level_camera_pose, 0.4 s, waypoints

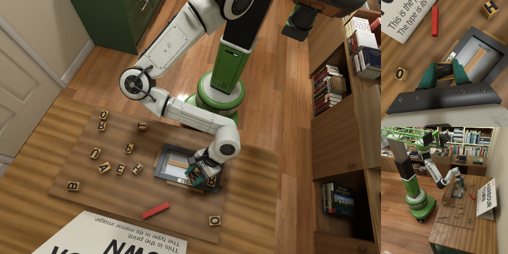R 46 698 102, -44 82 -36, -55 7 83, 41. Base. Camera 794, 5 91 41, 100 -6 0
R512675276456582464445507583041 B500500500

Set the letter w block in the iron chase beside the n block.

R509675284446581477474509596031
